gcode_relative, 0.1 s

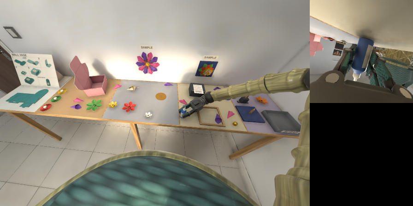R 618 -71 827, -59 74 -33, -78 -63 -1, 36. Base. Camera 127 19 1449, 65 16 -75, 25 -97 0

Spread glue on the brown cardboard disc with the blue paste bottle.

G91 G1 X0.9 Y0.9 Z10.6 A0.3 B-0.9 C0.2 S31.2
